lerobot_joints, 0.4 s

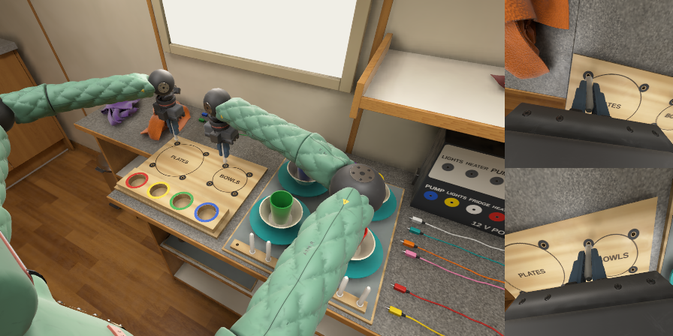R joints 93 12 -90 88 -88 91 -104, 775 162 78, 0 0 -100, 1 -100 0, 11. L joints 103 59 -103 99 -85 87 -141, 797 413 79, 0 0 -100, 0 -100 0, 11. Torso joints 509. Base. Camera 137 -334 765, 62 37 -69, 49 -87 -3
{"right_j1.pos": 92.7, "right_j2.pos": 11.8, "right_j3.pos": -89.6, "right_j4.pos": 87.8, "right_j5.pos": -88.2, "right_j6.pos": 90.7, "right_j7.pos": -104.3, "right_grip.pos": 10, "left_j1.pos": 102.7, "left_j2.pos": 59.4, "left_j3.pos": -102.9, "left_j4.pos": 98.6, "left_j5.pos": -84.5, "left_j6.pos": 86.7, "left_j7.pos": -141.5, "left_grip.pos": 10, "t1.pos": 509.0, "forward.pos": 0.0, "left.pos": 0.0, "turn_left.pos": 0.0}

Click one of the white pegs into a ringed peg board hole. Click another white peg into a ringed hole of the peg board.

{"right_j1.pos": 92.1, "right_j2.pos": 11.8, "right_j3.pos": -90.1, "right_j4.pos": 87.9, "right_j5.pos": -88.8, "right_j6.pos": 90.1, "right_j7.pos": -104.3, "right_grip.pos": 0, "left_j1.pos": 101.8, "left_j2.pos": 59.6, "left_j3.pos": -103.1, "left_j4.pos": 98.9, "left_j5.pos": -85.1, "left_j6.pos": 85.9, "left_j7.pos": -141.5, "left_grip.pos": 0, "t1.pos": 509.0, "forward.pos": 0.0, "left.pos": 0.0, "turn_left.pos": 0.0}
